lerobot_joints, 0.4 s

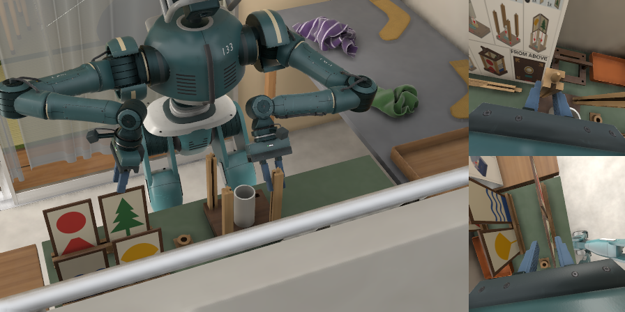R joints 121 69 -111 132 -86 102 150, 333 -315 226, 3 -27 -96, -100 0 -3, 32. L joints 79 31 -83 126 -137 96 87, 455 70 193, 64 -2 -76, -4 -100 0, 23. Torso joints 373. Base. Camera 1559 -474 1378, -70 27 -66, 36 93 0
{"right_j1.pos": 121.1, "right_j2.pos": 68.9, "right_j3.pos": -111.4, "right_j4.pos": 132.1, "right_j5.pos": -86.1, "right_j6.pos": 101.5, "right_j7.pos": 150.4, "right_grip.pos": 29, "left_j1.pos": 79.2, "left_j2.pos": 31.4, "left_j3.pos": -82.7, "left_j4.pos": 126.1, "left_j5.pos": -136.9, "left_j6.pos": 96.2, "left_j7.pos": 87.0, "left_grip.pos": 21, "t1.pos": 373.4, "forward.pos": 0.0, "left.pos": 0.0, "turn_left.pos": 0.0}

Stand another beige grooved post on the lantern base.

{"right_j1.pos": 121.1, "right_j2.pos": 68.9, "right_j3.pos": -111.4, "right_j4.pos": 132.1, "right_j5.pos": -86.1, "right_j6.pos": 101.5, "right_j7.pos": 150.4, "right_grip.pos": 29, "left_j1.pos": 78.2, "left_j2.pos": 31.5, "left_j3.pos": -83.7, "left_j4.pos": 126.0, "left_j5.pos": -138.4, "left_j6.pos": 95.5, "left_j7.pos": 87.3, "left_grip.pos": 0, "t1.pos": 373.5, "forward.pos": -0.2, "left.pos": -0.1, "turn_left.pos": 0.0}
